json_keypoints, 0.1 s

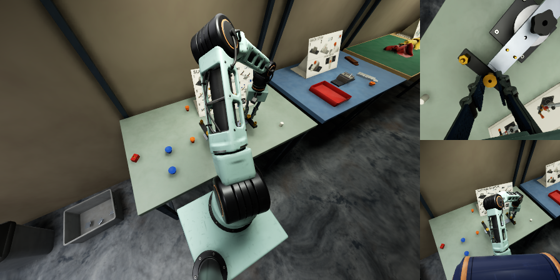R 409 -377 126, 0 1 -100, 55 84 1, 25. Base. Head -27 55. Camera -16 102 719, 51 -26 -82, -46 -89 0
{"arm": {"points": [408.5, -378.2, 245.7, 396.6, -396.3, 125.6, 421.3, -358.7, 125.9]}, "base": [0.0, 0.0, 0.000], "head": [-0.474, 0.960]}

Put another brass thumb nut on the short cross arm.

{"arm": {"points": [409.5, -378.5, 244.8, 401.1, -384.4, 124.8, 417.8, -373.3, 124.8]}, "head": [-0.473, 0.960]}
